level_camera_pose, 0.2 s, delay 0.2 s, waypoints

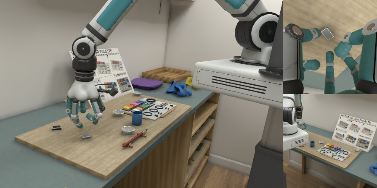R -170 329 763, 0 100 1, -83 0 -55, 35, tips 0 -41 147, 26 -8 108, 11 14 146, -11 14 146, -26 -8 109. Base. Camera 406, 2 27 96, 100 -9 0
R458582441500600501417500445035t500500500i500500500m500500500r500500500l500500500 B500500500

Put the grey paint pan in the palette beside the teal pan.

R458584441500600500417500445035t500499500r500501500
